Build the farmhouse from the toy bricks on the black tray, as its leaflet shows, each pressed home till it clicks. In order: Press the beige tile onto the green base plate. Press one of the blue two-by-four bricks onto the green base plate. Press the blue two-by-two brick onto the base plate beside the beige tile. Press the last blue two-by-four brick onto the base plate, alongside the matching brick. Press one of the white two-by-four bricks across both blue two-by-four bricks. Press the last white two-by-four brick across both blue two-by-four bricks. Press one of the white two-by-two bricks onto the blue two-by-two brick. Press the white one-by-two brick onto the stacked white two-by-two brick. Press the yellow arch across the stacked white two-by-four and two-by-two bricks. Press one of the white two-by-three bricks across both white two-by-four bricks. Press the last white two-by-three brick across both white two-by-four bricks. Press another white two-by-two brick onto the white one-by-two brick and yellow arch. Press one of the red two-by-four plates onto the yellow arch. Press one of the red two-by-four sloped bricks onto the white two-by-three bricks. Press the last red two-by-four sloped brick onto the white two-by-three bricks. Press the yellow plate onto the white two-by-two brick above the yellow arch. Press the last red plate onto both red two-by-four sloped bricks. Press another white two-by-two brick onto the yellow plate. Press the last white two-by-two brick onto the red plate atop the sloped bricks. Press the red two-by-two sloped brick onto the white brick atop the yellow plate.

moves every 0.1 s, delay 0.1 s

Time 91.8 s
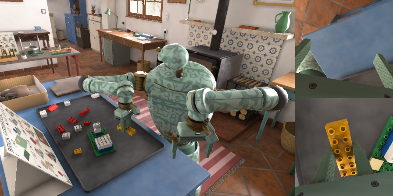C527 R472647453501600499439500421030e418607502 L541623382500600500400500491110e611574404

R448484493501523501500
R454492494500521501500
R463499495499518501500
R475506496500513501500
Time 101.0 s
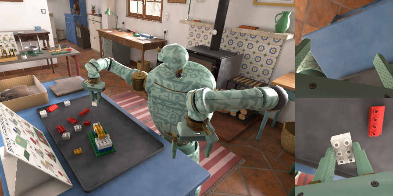C527 R428643506499600501402499521030e433606576 L541623382500600500400500491110e611574404

R516496435499484500500
R517497435498484500500e469515419
R517497435499484500500e480501425
R516497435499484500500e490489428
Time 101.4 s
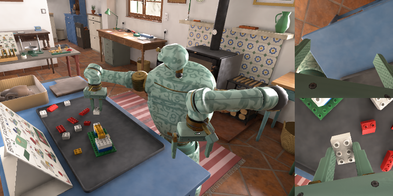C527 R437640479501600501400501497030e416614543 L541623381500600500400500491110e611574404

R516498435499484500500e497483434
R516500436498484501500e504483437
R516501437498485501500e509489439
R514502445498486500500e511493449
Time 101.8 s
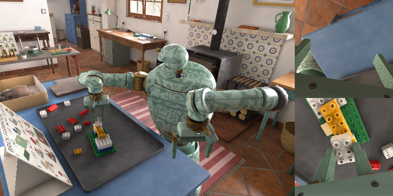C527 R445639451500600501404501473030e415609513 L541624381500600500400500491110e611574404

R510504455499487500500e512496458
R506506469499491500500e509500473
R504507482499495501500
R501505492498497501500
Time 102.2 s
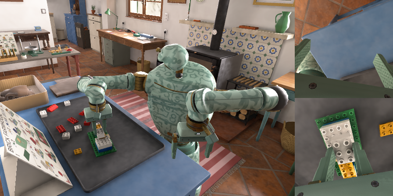C527 R451641432501600501410501456030e421608495 L541624381500600500400500491110e611574404

R499503498499499500500
hold
R500501501
hold
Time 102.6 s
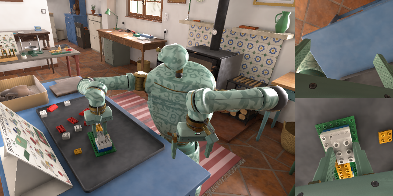C527 R451642430500600500411500454030e422609493 L541623381500600500400500491110e611574404

R500503501
R499506501500500501500
R499508501
R500510501
R500510502
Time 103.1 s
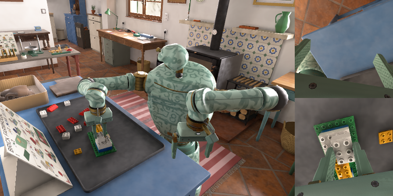C527 R451644430499600500411500454030e422610493 L541623381500600500400500491110e611574404

R499509502
R500507502
R500506501
R500505501
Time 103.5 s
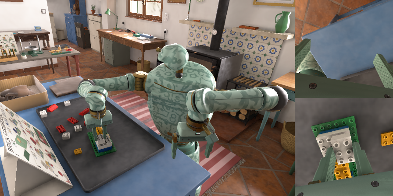C527 R451647430500600500411500454030e421613494 L541623381500600500400500491110e611574404

R500505501
R500508501
R500511501
R500513501
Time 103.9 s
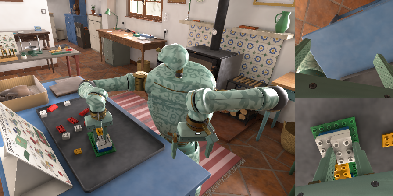C527 R451649430499600500411499454030e421614494 L541623382500600500400500491110e611574404

R500514501
R500514501
R500513501
R500508501
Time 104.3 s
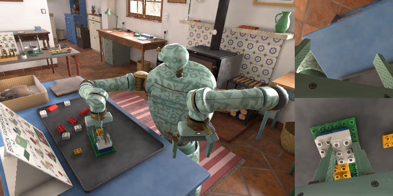C527 R451650430499600499411499454030e421615494 L542623382500600500400500491110e611574404

R500503501
R500502501
hold
hold
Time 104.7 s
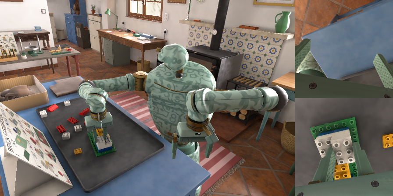C527 R451650430500600500411499454030e421614494 L541624381500600500400500491110e611574404

hold
R500502501501500500510
R500502501501500500508
hold
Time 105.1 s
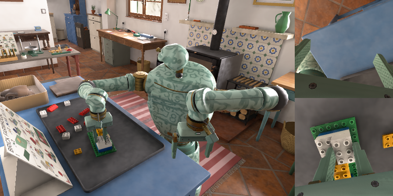C527 R451650430500600500411500454040e421614494 L541623381500600500400500491110e611574404

hold
R500500500
R500493500
R499487501
R495485505500503500500
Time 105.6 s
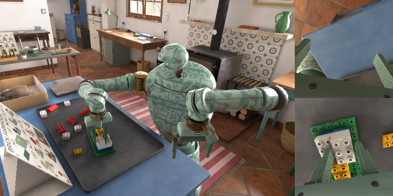C527 R450649430500600501411500454038e421613494 L541623381500600500400500491110e611574404

R488487511500507500527
R476490521500512500500
R464493529500517500500e490494535
R456497535500520500500
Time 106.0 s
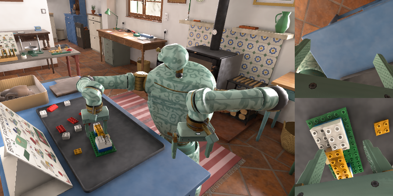C527 R445643435499600501407500463065e419608500 L541623381500600500400500491110e611574404

R452500539500521500500
R451502540500521500500
R451503540500520500500
R451505539500520500500
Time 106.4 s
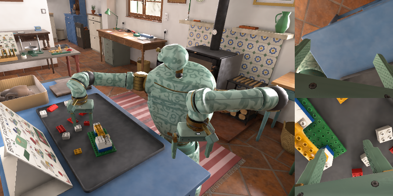C527 R421642452500600500400500497065e414609523 L541623382500600500400500491110e611574404

R451507539500520500500
R451509540501521501500
R451510540501521501500
R451510540500520501500
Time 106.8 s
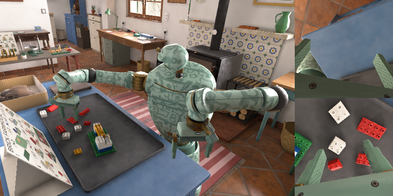C527 R402644465500600500403500523065e415610534 L541623382500600500400500491110e611574404

R451511540500520500500
R451511539500521500500
R450512539500520501500
R450512539500520501500
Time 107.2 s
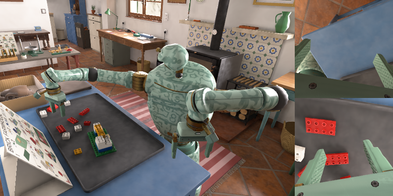C527 R380648481501600500414501552065e416612542 L541623382500600500400500491110e611574404

R452512539500520501500
R458512533500519501500
R466511527501516501500
R477511518501511501500
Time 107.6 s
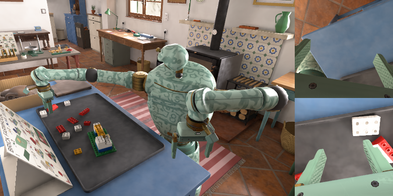C527 R359653497501600499433501574065e416613540 L541623382500600500400500491110e611574404

R486510510501507501500
R493506504
R498502501500501501500
R500501500
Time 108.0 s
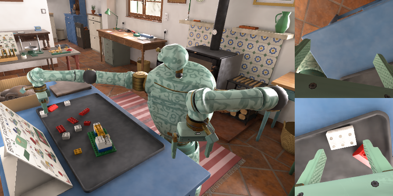C527 R352656502501600500442500582065e415613535 L541623382500600500400500491110e611574404

hold
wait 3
R501501500
hold
hold
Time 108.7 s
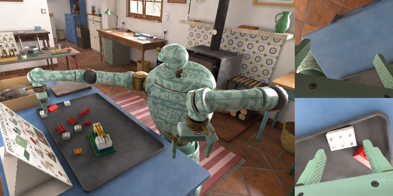C527 R352656502500600500443500582065e415613536 L541623382500600500400500491110e611574404

R501504500
R501508499
R500512499
R500513500
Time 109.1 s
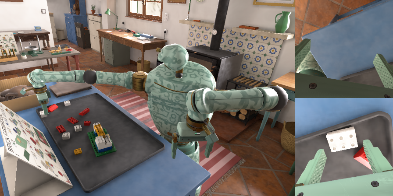C527 R352659501500600500443500582065e415614536 L541623382500600500400500491110e611574404

R500510500
R501506501500500501460
R501503500500500501460
R500502501500500500460
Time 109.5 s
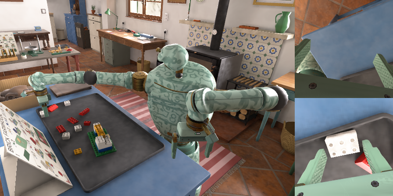C527 R352662501500600500443499582049e415615536 L541623381500600500400500491110e611574404

R500501500500500500490
R500499500500500500490
R500491501500500500490
R502483500
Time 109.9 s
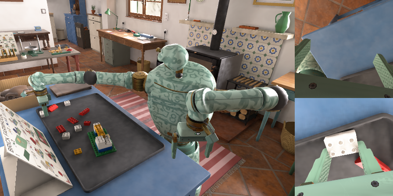C527 R352660501500600500443500582046e415614536 L541623382500600500400500491110e611574404

R507480496
R515482491500501500500
R527484482
R540485474500501499500
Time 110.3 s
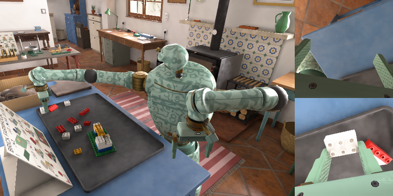C527 R356653498499600500443499582046e415613538 L541623381500600500400500491110e611574404

R550486468500502499500
R554488464499502499500
R555490463499502499500
R556491463
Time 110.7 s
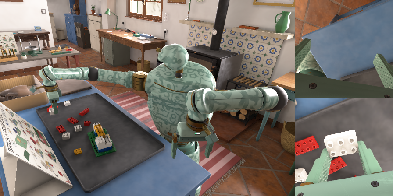C527 R381646483498600500446499584046e417612544 L541623382500600500400500491110e611574404

R556492463500502498500
R556493462500502498500e496492483
R556494462500502499500
R557495462500502499500
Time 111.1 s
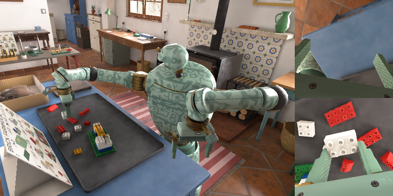C527 R402643470499600500448499585046e416610540 L541623381500600500400500491110e611574404

R557496462499502499500
R556497462499502499500
R556498463
R557499463500502499500
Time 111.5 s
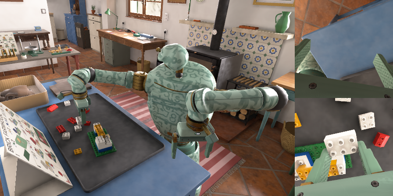C527 R426641456499600500450499587046e415607527 L541623382500600500400500491110e611574404

R557500462
R555502463499502499500
R549503468499502499500
R540504474
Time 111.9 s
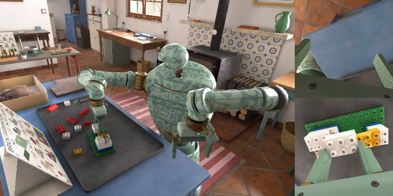C527 R450641441499600500453499588046e417602507 L541623381500600500400500491110e611574404

R528506482
R517508489499501499500
R508506495
hold
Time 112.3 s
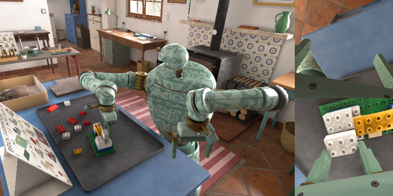C527 R460643435500600500454500589046e422601496 L541623381500600500400500491110e611574404

hold
hold
R501503502
R502506503501500501500
R502508503
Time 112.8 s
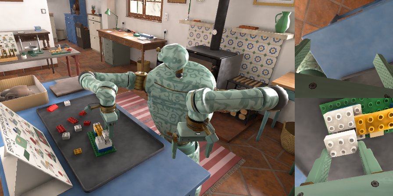C527 R461644435500600500454500589046e422601495 L541623381500600500400500491110e611574404

R501510501
R499511501
R498510501e499507500
R499507501
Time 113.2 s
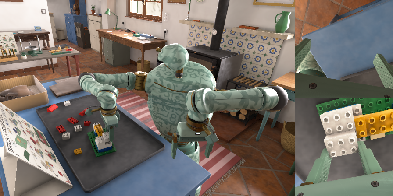C527 R461648435499600501454499589046e421604495 L541623381500600500400500491110e611574404

R500506501
R500504501
R500505501
R501508500
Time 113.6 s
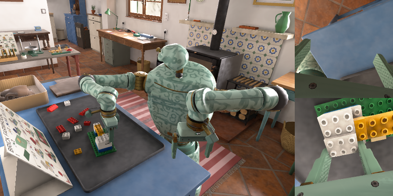C527 R460650436499600500454499589046e421606495 L541623382500600500400500491110e611574404

R501511500
R501513500
R500514500
R500514500
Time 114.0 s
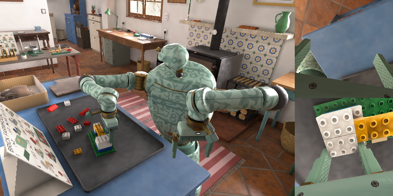C527 R461651436498600500454499589046e421606495 L542623382500600500400500491110e611574404

R500513500
R500508500
R501503500
R501502500
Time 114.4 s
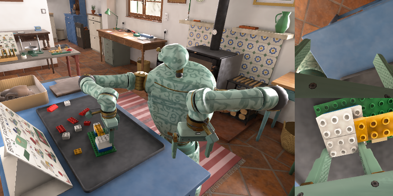C527 R460651436499600500454499589046e421606495 L541624382500600500400500491110e611574404

hold
hold
hold
R501502500500500500510
R501502500500500500508
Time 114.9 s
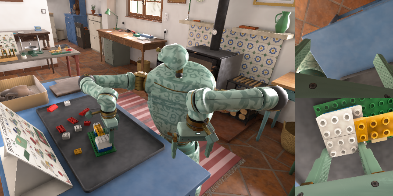C527 R461651436499600500454499589046e421606495 L541623382500600500400500491110e611574404

hold
hold
R500499501
R500490500
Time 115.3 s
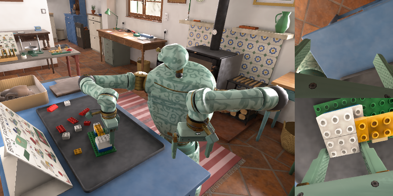C527 R461651436499600500454499589054e421606495 L541623381500600500400500491110e611574404

R499481501500499500500
R494480503500495500500
R487484505500490500495
R473489509500481500500
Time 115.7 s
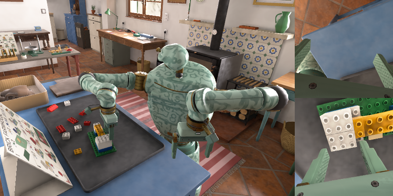C527 R460645436499600500451499587054e421602496 L541623381500600500400500491110e611574404

R460492512500472500500
R452497516501468500500e491515526
R448501517501467500500
R446506517500467501500
